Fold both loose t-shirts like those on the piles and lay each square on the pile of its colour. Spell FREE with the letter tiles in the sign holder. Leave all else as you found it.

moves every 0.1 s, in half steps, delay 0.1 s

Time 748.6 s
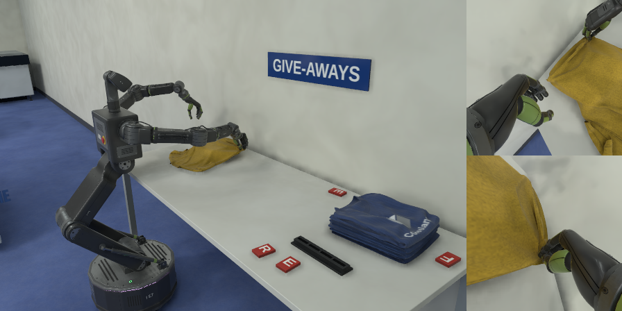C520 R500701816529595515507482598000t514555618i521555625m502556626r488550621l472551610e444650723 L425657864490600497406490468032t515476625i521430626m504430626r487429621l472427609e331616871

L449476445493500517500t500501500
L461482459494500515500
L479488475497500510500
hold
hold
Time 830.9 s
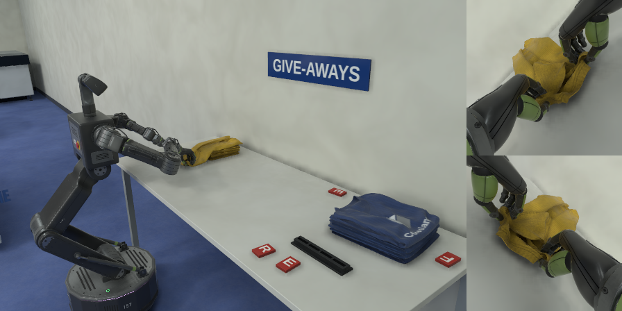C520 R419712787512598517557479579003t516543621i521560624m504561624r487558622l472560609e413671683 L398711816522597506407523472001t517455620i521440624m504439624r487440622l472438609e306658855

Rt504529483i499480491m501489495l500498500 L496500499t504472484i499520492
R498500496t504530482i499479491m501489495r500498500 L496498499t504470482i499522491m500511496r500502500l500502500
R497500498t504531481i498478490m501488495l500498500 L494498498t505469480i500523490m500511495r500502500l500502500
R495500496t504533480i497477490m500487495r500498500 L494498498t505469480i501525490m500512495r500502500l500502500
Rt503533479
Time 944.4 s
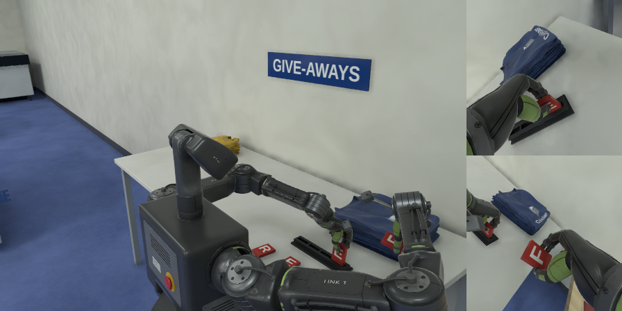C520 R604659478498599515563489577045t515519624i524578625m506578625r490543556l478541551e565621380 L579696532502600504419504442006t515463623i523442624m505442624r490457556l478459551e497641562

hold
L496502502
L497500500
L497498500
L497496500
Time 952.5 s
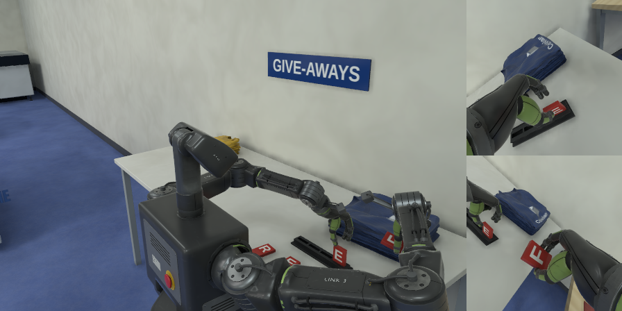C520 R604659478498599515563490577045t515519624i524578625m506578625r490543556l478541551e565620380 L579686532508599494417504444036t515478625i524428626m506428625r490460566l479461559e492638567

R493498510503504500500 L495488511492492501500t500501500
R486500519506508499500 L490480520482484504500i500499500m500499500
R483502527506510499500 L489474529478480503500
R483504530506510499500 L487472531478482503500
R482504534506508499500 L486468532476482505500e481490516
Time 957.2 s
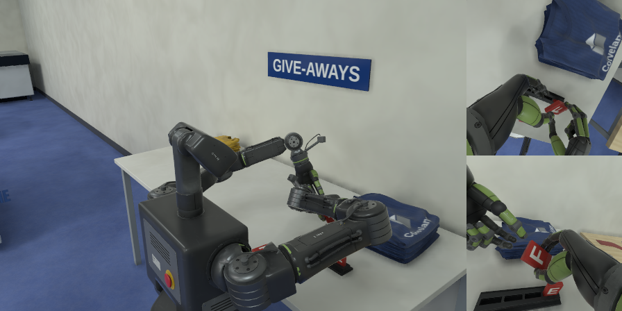C520 R574672545521585548593468516045t515519624i524578625m507578625r490543556l478541551e569624449 L568662563532555423486422438037t515479625i524427626m506427625r490460566l479461559e476638579

L512522464m500502500e510510493
L513524462t500498500i500502500m500501500e513512492
L510520465m500502500
Rt500520495i500489498 L509514472m500501500
L505508484
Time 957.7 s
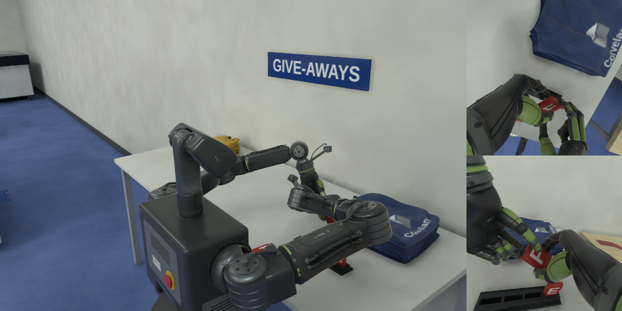C520 R574672545521585548593468516045t517519624i523578625m506578625r490543556l478541551e569624449 L572668555532556423488422439032t515477625i524430626m506429625r490460566l479461559e478640578

L500502493
hold
hold
Lt500494500i500507500m500505500
hold
Lt500494500i500507500m500505500
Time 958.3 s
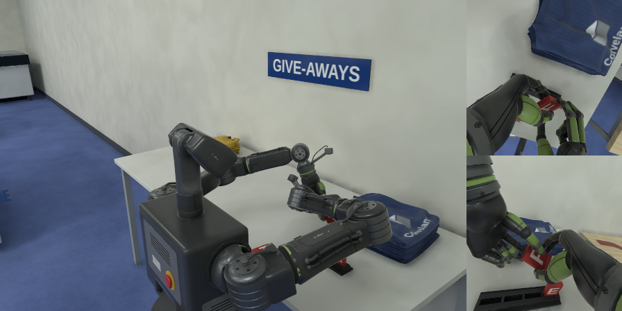C520 R574672545521585548593468516045t515518624i524578625m506578625r490543556l478541551e569624449 L572669554532556423488422439029t515475625i524432626m506431625r490460566l479461559e479641577

Lt500495500i500507500m500505500
Lt500495500i500507500m500505500
Lt500495499i499507499m500505500
Lt500494499i499508499m500505500
Lt500499499i500502499m500505500
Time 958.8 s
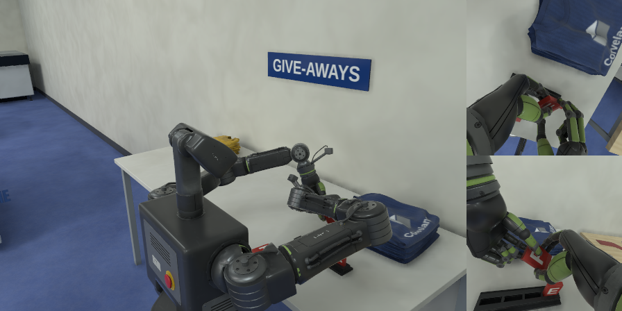C520 R574672545521585548593468516045t515518624i524578625m506578625r490543556l478541551e569624449 L572669554532556423488422439011t515467625i524443626m506439625r490460566l479461559e479641577

Lm500505500
Lt500497500i499504499m500501500
Lt501486497i498509498m500504498r500500499l500499499
Lt502476492i497513496m499508495r500500497l501499498
Lt503470487i496517493m499513493l501499497
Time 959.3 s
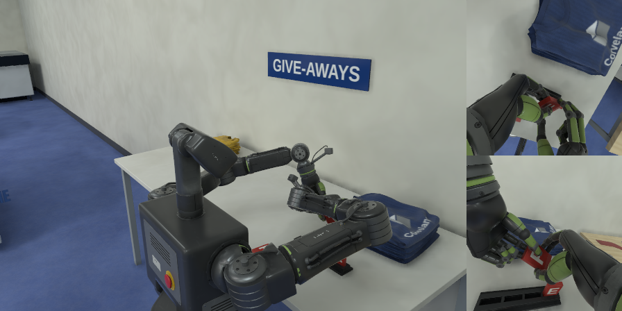C520 R574672545521585548593468516045t515518624i524578625m506578625r490543556l478541551e569624449 L572669554532556423488422438008t515467625i524444626m506443626r490460566l479461559e479641577

Lm499512493r500500497
Lt503470487i496518492m499513493r500500497l500500498
Lt503471487r500500497l500500498
Lr500500497l500500498
R498498499500500500500t501516497i499493499m500492498
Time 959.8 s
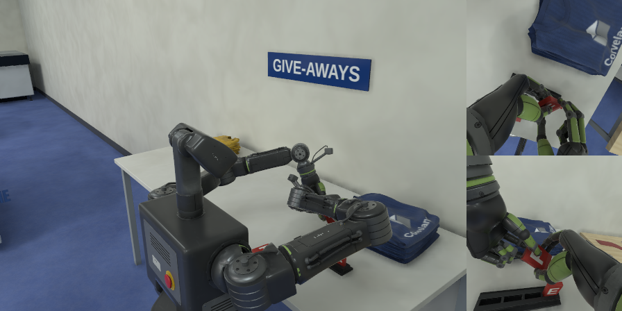C520 R574672545522585548593468515045t515518624i524578625m506578625r490543556l478541551e569624449 L572669554532556423488422438006t516467625i529447626m505445625r490460561l479460555e479641577

Rt500505500i500498500m500497500 Li491515494m500511495r500499497l500499498
Rt500499500i500501500m500501500
Rt500497500i500503500m500503500 Lt503469487i491516493l500499498
Rt500496500i500505500m500505500 Li492517492r499499499
Rt500490500i500509500m500509500r500500503l501499503
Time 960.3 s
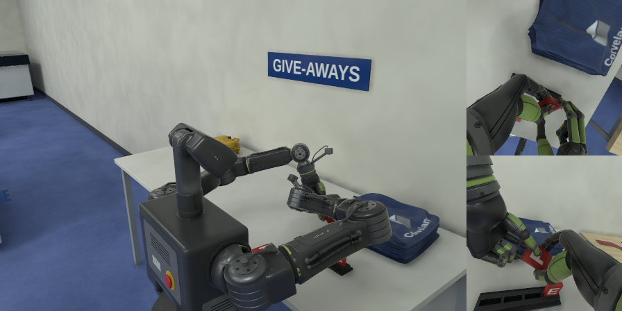C520 R574672545522585548593468515049t515516624i524580625m506580625r490543556l478541551e569624449 L572669554532556423488422439006t515466625i526446626m506444625r490459557l478459552e479641577

R500498497t500492500i500505500m500505500r500499504l500499503 L500498497
Rr500498507l501498506 Lr500498499l500499499
Rt500499500r500499504l500499503
Rr500501503
Rr500500502l500500502
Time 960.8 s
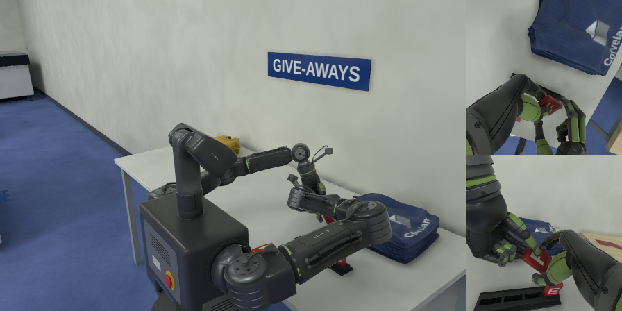C520 R574672545521585548593468515065t515507624i524587625m506587625r490541562l478539556e569624449 L572669553532556423488422439006t514466625i518445626m506445625r490457556l478458551e479641577

Rr500499503
hold
R498496496i500500501l501500502
R495486489
R492474484 Lt503470487
R491468481e501478488
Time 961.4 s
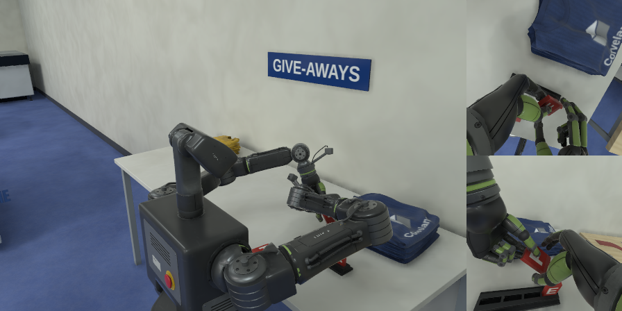C520 R573671544522585548593468515065t515507624i524587626m506587625r490540566l479539559e569623448 L572669554532556423488422439006t514466625i518445626m506445625r490457556l478458551e479641577

R491468481t500499500i500501500m500501500
R491468481
R491472481
R495480489
hold
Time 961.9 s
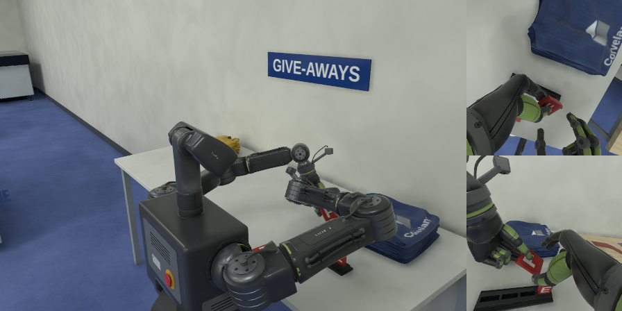C520 R571663540522585548593468515066t515506624i524587626m506587625r490540566l479539559e570618444 L572669553532556423488422439006t514466624i518445626m506445625r490457556l478458551e479640577

R498498499
hold
R499498494500498500500
R502496484496490499500 L497496500508506499500
R506494475492482497500 L495496504514514498500t502470487i501519492
R510492465491478496500 L492496504518516499500
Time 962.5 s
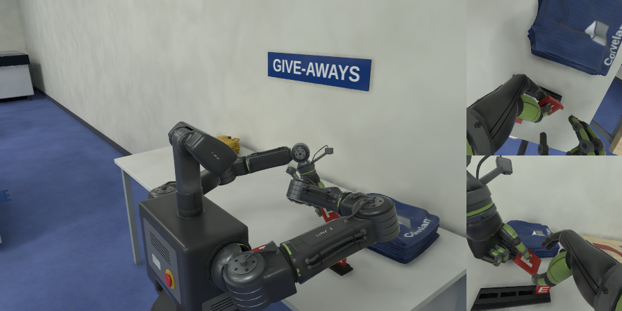C520 R572663538520586547592468521066t515506624i524587626m506587625r490540566l479539559e570618442 L572669554530558424486424436006t514466624i518445626m506445625r490457556l478458551e479640577

R512492459490478497500e512490439 L491496506520516497500i502520492
R513492455490478497500e509488434 L491496506520516497500i503521491m500511494
R513492455491478498500e507492433 L491498508520516497500i501520492
R513492455491478498500 L490498510520516497500i500517493m499513493
R513492455490478497500 L490496510520516497500t505471488i498511496m498515492
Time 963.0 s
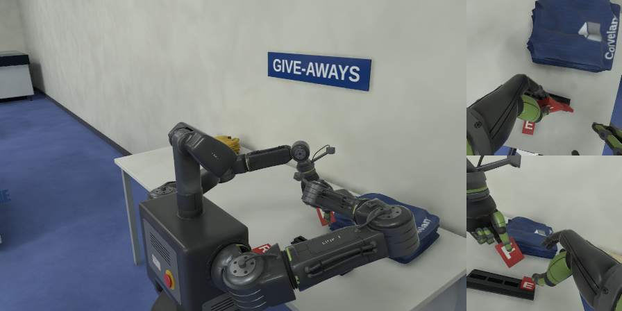C520 R575661527512590542585469542066t515506624i524588626m506587625r490540566l479539559e573615426 L569670557520571432474437427005t510465624i526449625m507442626r490457556l478458551e478638577

R512496457490478497500 L488498509518516499500t509471488i496503499m498518491
R508496462490476497500 L488500509518516499500t511471488i496505498
R506496465490478497500 L488500509518514496500i496508496m497518490
R504498468490478497500 L488500506518516496500t509472488i496511495m494519489
R503500472490478497500 L488502506518516499500
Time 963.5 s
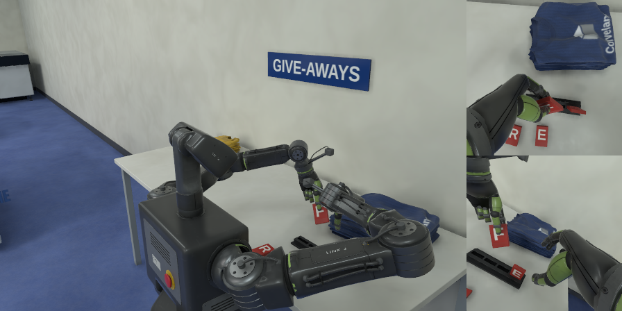C520 R578661517506594535574472562066t515506624i524588626m506587625r490540566l479539559e573615410 L567670560513581443461451422006t512464624i525445626m507442626r490457556l478458551e476636579

R502502474490478497500e494494468 L488504506518516499500i496514495m498516492
R502504474490478497500e493494470 L487504508520516497500t507471488m496517491
R502504474490478497500e494498471 L487504508520516497500
R502506474490478497500e495500474 L486506505518516499500t508471488i495515494m502512494
R503504475491478498500 L486508505517516497500t506470487m505507497
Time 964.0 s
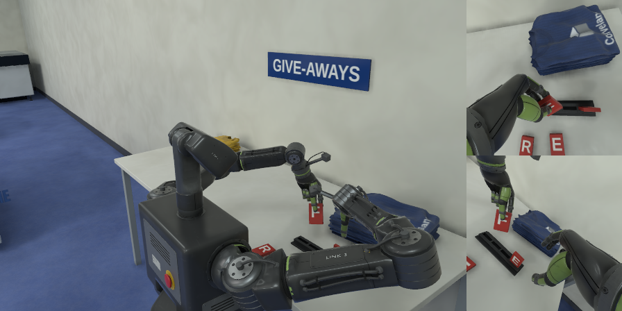C520 R579663509502596526558477578066t515506624i524588626m506587625r490540566l479539559e572615401 L564672562506590457449466421006t515466625i526444627m501446625r490457556l478458551e474635580

R502504474490478497500 L486510505517516497500m503508496
R503502472490476497500 L486508505520516497500m500512493
R503500470490476497500 L485508507520514497500m499515492
R505500466490478497500 L484510508520514497500
R504498464491478496500 L482514507517516497500i494516493m501513493
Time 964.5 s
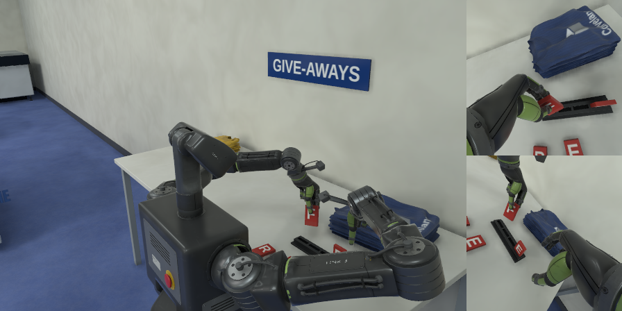C520 R580664501499598517539484591066t515506624i524588626m506587625r490540566l479539559e570615395 L560676565503596472437480425006t515465624i527444627m503444625r490457556l478458551e470636582

R506500462490478497500 L484516505517516497500m502512494
R507500460490478497500 L482516507518516499500
R508498462490478497500 L484516505520516497500
R507498463490476497500 L484516505520516497500
R506500468490476497500e498502493 L483514503518516499500i493517493m501513493
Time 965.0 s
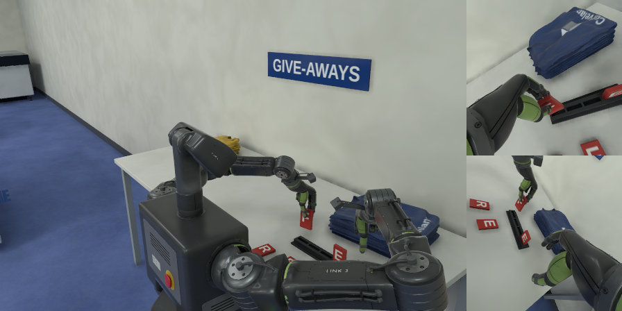C520 R582664491499600508520492598066t515506624i524588626m506587625r490540566l479539559e569619388 L556680567502599489426494433006t515465624i527445627m504444626r490457556l478458551e465637584

R503500475488478496500 L486510502517516497500
R503498482490480497500 L489508502517514497500
R500498490494486498500 L493504502511510498500
L497500500
Li493518492m499514492
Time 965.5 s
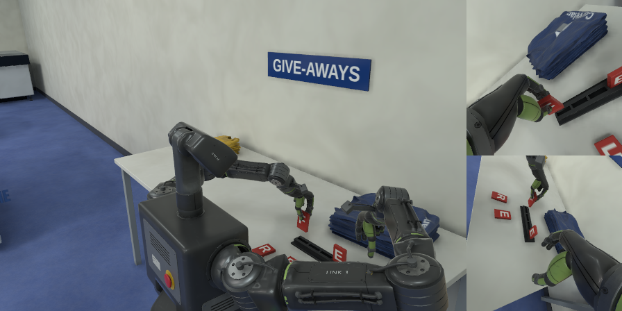C520 R583664485500600500502500600066t515506624i524588626m506587625r490540566l479539559e568619387 L554683569503600502418504443006t516465624i526444627m506444626r490457556l478458551e462638585

hold
hold
Li499520491m498511494
R497498500 L497496500
R496498502 Lt501470487i497518492
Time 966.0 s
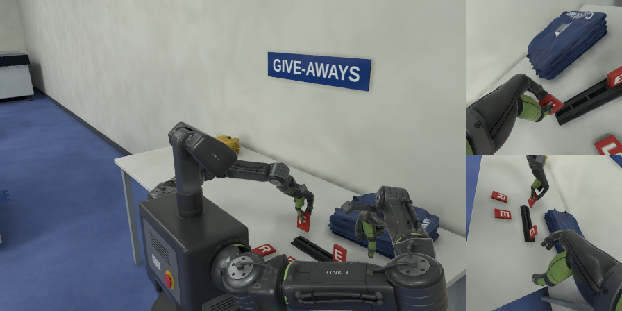C520 R583664485500600500502500600066t515506624i524588626m506587625r490540566l479539559e568619387 L554683568503600502418504443006t518466625i527446626m507445625r490457556l478458551e462638585

Li492511496m498513494
L497498500
Li493513495
Li494516493
L498502499500496500500t503465483i494520491m498515492
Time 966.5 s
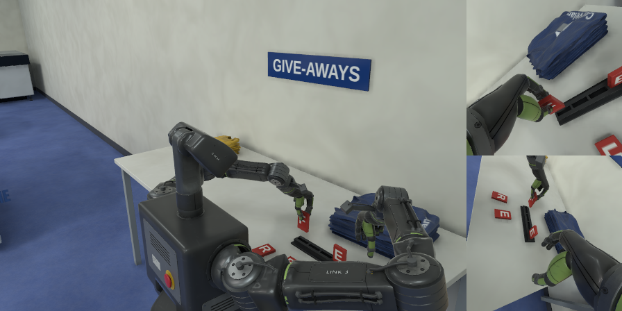C520 R583664486500600500502500600066t515506624i524588626m506587625r490540566l479539559e569619388 L554683569503600502418504442006t517466625i524445627m506444625r490457556l478458551e462638585

L498508499502492501500t503464482i496522490m499515491
L500512497502490504500
L500514497502488504500i493520491m501515492
L498516496503488502500t502463482i495522490m497515492e519498494
L497516498505488504500
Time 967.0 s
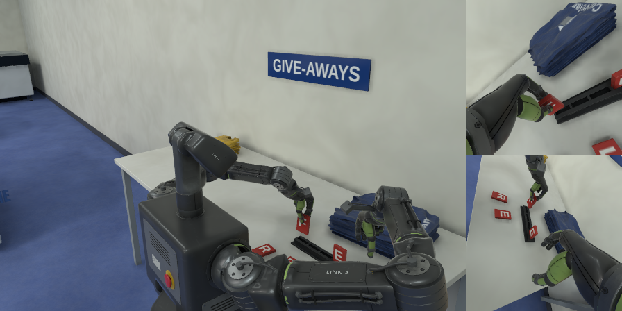C520 R583664486500600500502500600066t515506624i524588626m506587625r490540566l479539559e569619388 L554686568500600504423503436005t518465625i522444627m504446624r490457556l478458551e464639584

L498512496503492502500t501464482i496524489m503512494
L498512499
L497512500i495522490m502513493
L497512500i493520491m498516491
L498508499
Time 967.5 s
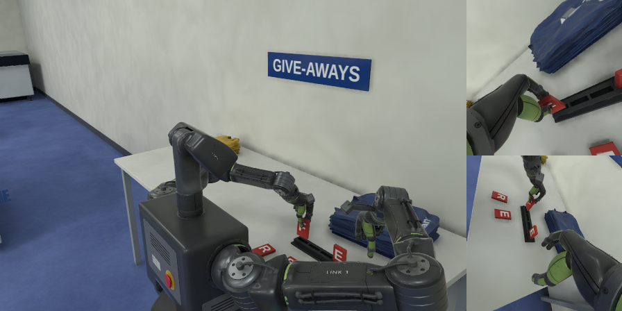C520 R583664486500600500502500600066t515506624i524588626m506587625r490540566l479539559e569619388 L554690568499600505426503432006t517465625i524445627m507444626r490457556l478458551e467640583

L498502499
Li492518491m503515491
hold
L497498500i494519491
L497500500t504464482i499525488m504513493
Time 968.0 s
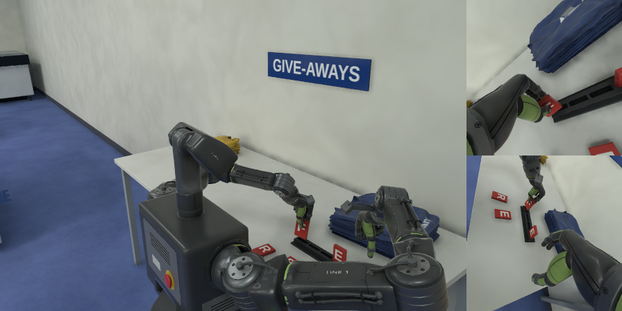C520 R583664486500600500503500600066t515506624i524588626m506587625r490540566l479539559e569619388 L554691568499600505426503432005t514465624i518443627m501446624r490457556l478458551e467640583

L499504502500504497500
L500508500499508494500t502464482i495523489
L500508500500508493500
L500506500502506494500
L499506502500502497500
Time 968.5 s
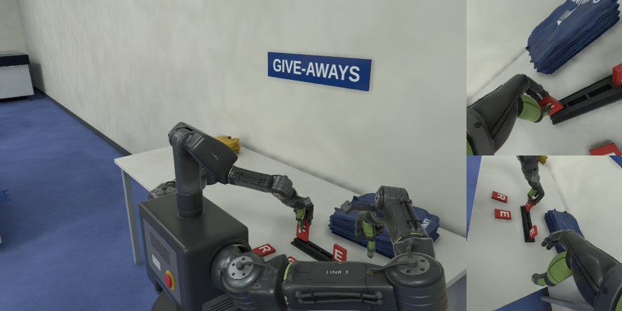C520 R583664486500600500503500600066t515506624i524588626m506587625r490540566l479539559e569619388 L554693568503600505423506436006t514466624i524445626m501445624r490457556l478458551e465642584

L499504502
Lm504515492
L498498499
hold
hold
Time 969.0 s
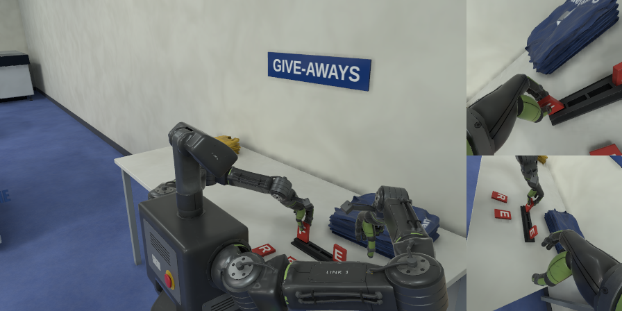C520 R583664486500600500503500600066t515506624i524588626m506587625r490540566l479539559e569619388 L554695568503600505423506436006t514465624i524445626m504444625r490457556l478458551e464643584

L498498499500506500500
L498498499500514500500
L497498498500516500500
L498498496500514500500
hold
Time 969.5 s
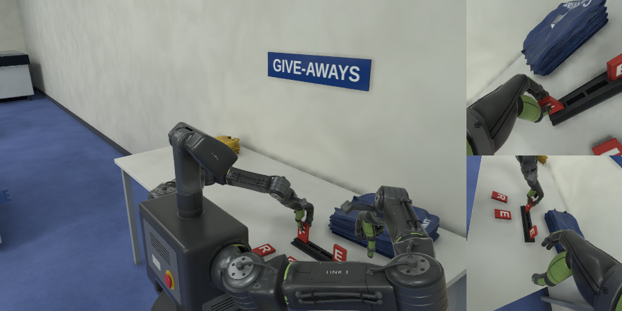C520 R583664486500600500502500600066t515506624i524588626m506587625r490540566l479539559e569619388 L554695568503600505418505444006t514465624i524445626m504444625r490457556l478458551e463643585

L498500499
L498502499498502499500
L498504499
L497502500
hold
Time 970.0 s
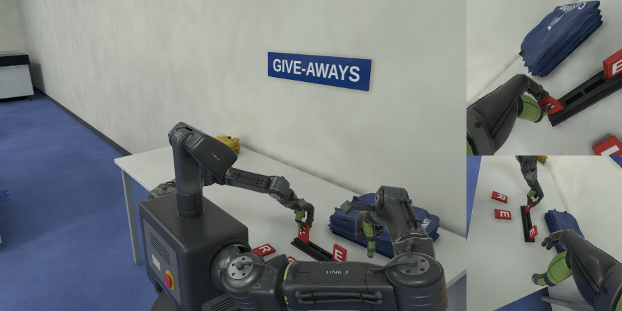C520 R583664486500600500502500600066t515506624i524588626m506587625r490540566l479539559e569619388 L554695568504600504416506446006t514465624i524446626m504444625r490457556l478458551e462643585

hold
L498500499503494500500
L498500499503490500500
L498500499503490500500
L498498499501490498500
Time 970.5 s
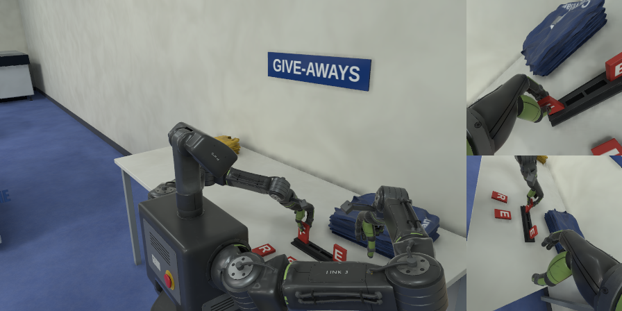C520 R583664486500600500503500600066t515506624i524588626m506587625r490540566l479539559e569619388 L555695568504600506419507442006t514465624i524446626m504444625r490457556l478458551e463643585

L498500499501494498500
hold
L498502499
L498504499
hold
hold
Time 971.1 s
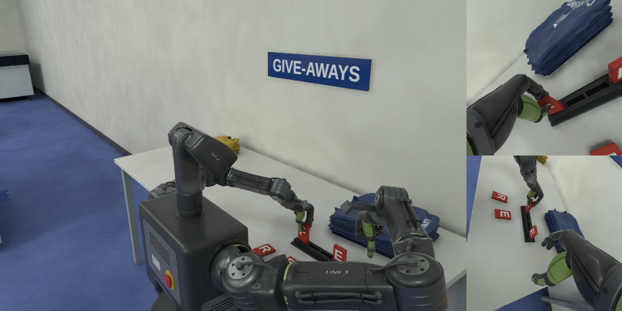C520 R583664486500600500502500600066t515506624i524588626m506587625r490540566l479539559e569619388 L555695568505600507421508440006t513465624i524446626m504444625r490457556l478458551e464644584

L497500500i494523489
L496496499500498500500
L497496500500494500500
L498498499500490500500e514494495
L498500499500492500500
L498500499
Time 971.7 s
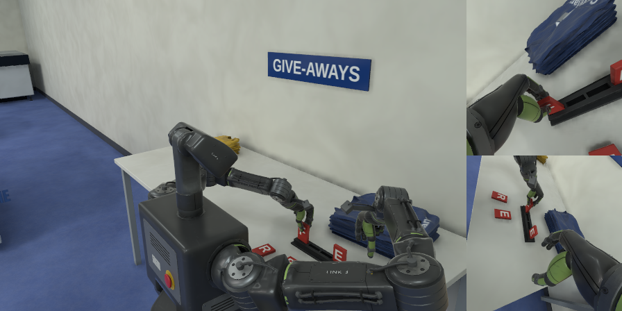C520 R583664486500600500502500600066t515506624i524588626m506587625r490540566l479539559e569619388 L554695568504600507423507436006t513465624i524446626m504443626r490457556l478458551e465643584

L498502499
L498504499
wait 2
L498500499
hold
L497496500
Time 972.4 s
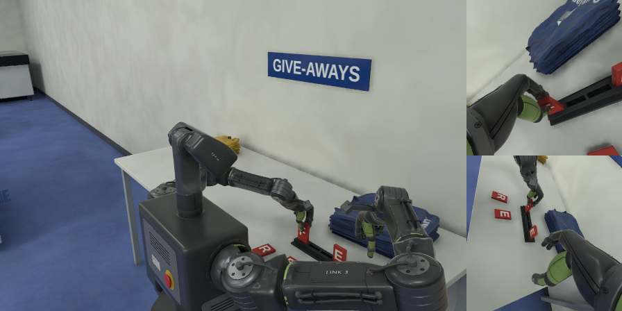C520 R583664486500600500503500600066t515506624i524588626m506587625r490540566l479539559e569619388 L555695568504600507424507435006t513465624i524446626m504443626r490457556l478458551e465643584

Lt506464482m501518490
hold
L500496500
hold
hold
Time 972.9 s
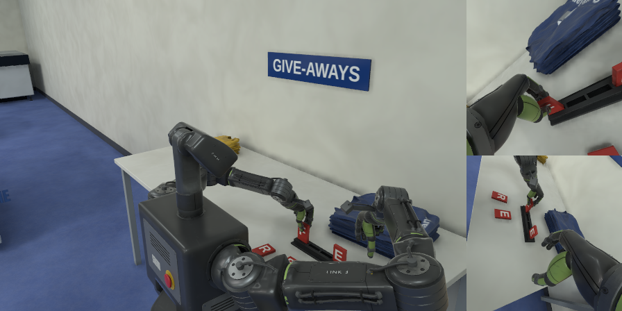C520 R583664486500600500502500600066t515506624i524588626m506587625r490540566l479539559e569619388 L555695568504600507424507435006t513466624i524446626m503444625r490457556l478458551e465643584

hold
L497500500
L497504500
hold
L498502499i494523488m502518489
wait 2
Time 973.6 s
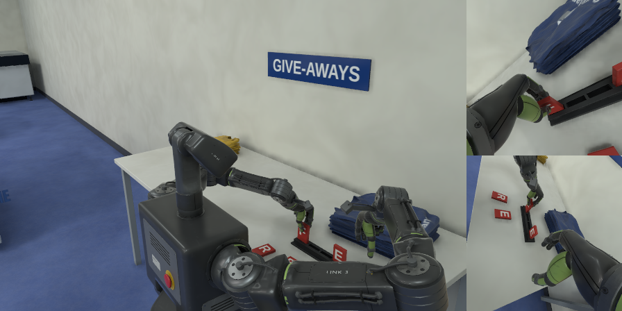C520 R583664486500600500503500600066t515506624i524588626m506587625r490540566l479539559e569619388 L555695568504600507424508435006t513466624i524446626m504444625r490457556l478458551e465643584

Li494523488m500516492
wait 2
L498498499
L498498499498500499500
hold
L498498499498502499500
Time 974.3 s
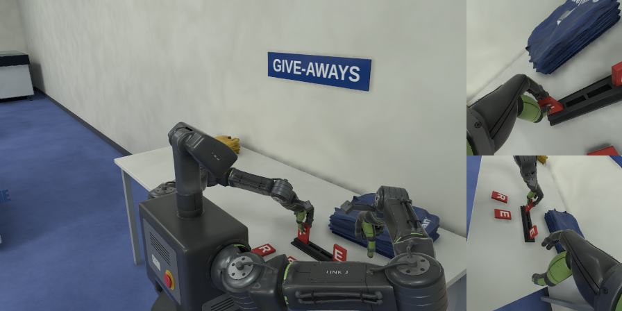C520 R583664486500600500503500600066t515506624i524588626m506587625r490540566l479539559e569619388 L555696568504600507424507435006t513466624i524447626m505444625r490457556l478458551e465643584

L500498497497502498500
L498498499
L497500500498500496500
L497500500
L497502500497500498500
